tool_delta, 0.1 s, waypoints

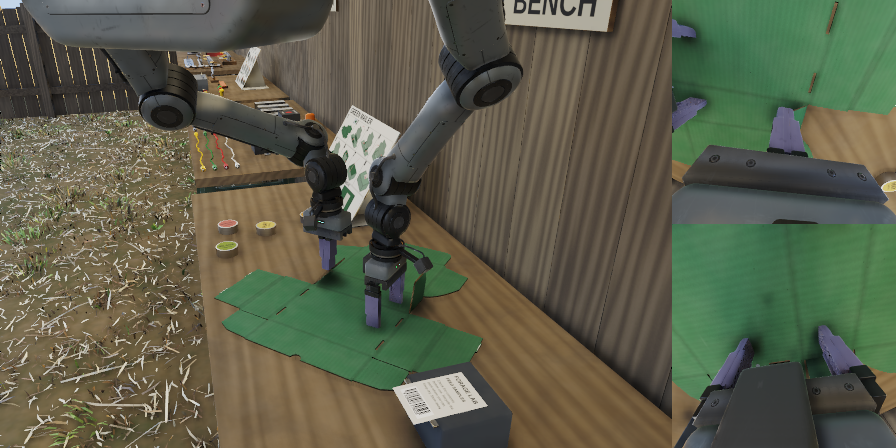R 92 596 919, 0 100 0, 52 0 85, 94. L -25 539 1019, 1 100 0, -85 0 53, 0. Base. Camera 611, -1 40 92, 100 2 0

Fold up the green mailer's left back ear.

R500501509500500501500 L531501485500500511500 B500500500
